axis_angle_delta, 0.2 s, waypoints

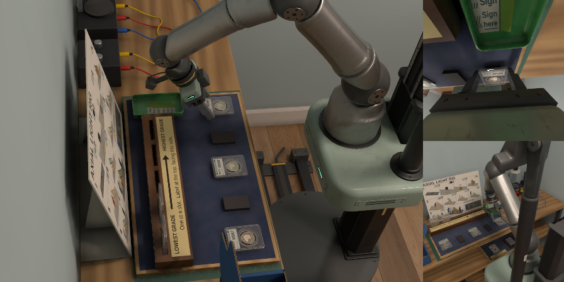R 410 -81 858, -50 0 -87, -1 -100 0, 62. Camera 642 1015 2043, -15 -63 -76, -99 14 7

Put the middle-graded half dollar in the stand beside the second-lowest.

position: 0.0 0.0 1.2; rotation: -0.35 -0.79 -0.50 0.1; gripper: 5.2
